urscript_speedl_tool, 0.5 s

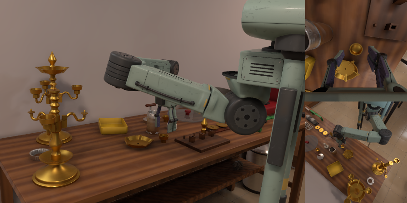R 73 394 1163, 0 100 0, 74 0 -67, 66. Base. Camera 467, 1 24 97, 100 -6 0

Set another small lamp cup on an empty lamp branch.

speedl(in_tool([0.001, -0.001, 0.029, 0.00, 0.00, 0.00]), a=5)
rq_move(116)
set_base([0.000, 0.000, 0.000])
